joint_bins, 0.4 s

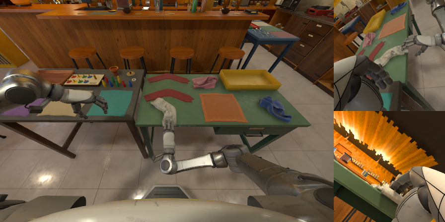R joints 33 20 -98 86 -62 -99 116, 515 -3 778, 87 -4 -49, 49 -3 87, 86, tips 10 -2 134, 25 101 135, 7 101 136, -11 100 131. L joints 8 87 -5 135 99 -58 -15, 461 343 1000, 0 0 -100, -50 87 0, 69, tips 12 -8 134, 25 -94 135, 7 -93 135, -11 -94 131. Torso joints 721. Base. Head 0 50. Camera 131 2 1416, 64 0 -77, 0 -100 0

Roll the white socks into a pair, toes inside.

122 125 130 100 90 127 146 179 129 132 128 128 124 128 128 123 128 128 124 128 128 128 128 128 129 128 128 170 128 128 128 128 128 128 128 128 128 128 128 128 127 128 128 128 128 128
